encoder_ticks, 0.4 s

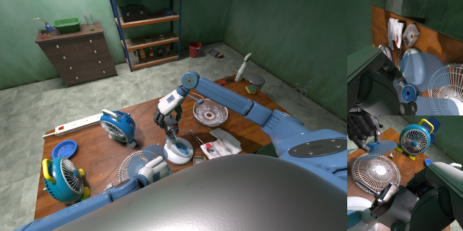R joints 29 48 -35 108 84 -78 -52, 595 -224 248, 0 0 -100, 1 100 0, 69, tips 22 24 177, 30 115 178, 5 114 178, -17 109 172, -39 111 155. L joints 31 34 -87 137 0 -71 -19, 408 -42 204, 69 7 -72, 12 97 21, 22, tips 21 -36 176, 21 -95 178, 9 -64 89, -14 -61 79, -31 -59 73. Torso joints 566. Camera 127 -33 915, 58 -27 -77, -42 -91 0
2374,2591,1648,3279,3007,1161,1457,69,22,24,177,30,115,178,5,114,178,-17,109,172,-39,111,155,2403,2434,1061,3610,2048,1236,1836,22,21,-36,176,21,-95,178,9,-64,89,-14,-61,79,-31,-59,73,566

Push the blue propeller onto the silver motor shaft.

2374,2591,1649,3278,3008,1161,1454,55,22,54,171,30,95,176,6,103,176,-17,105,172,-39,111,155,2334,2326,965,3562,1723,1156,1799,6,22,-49,174,23,-82,175,9,-64,89,-15,-61,79,-30,-59,73,566
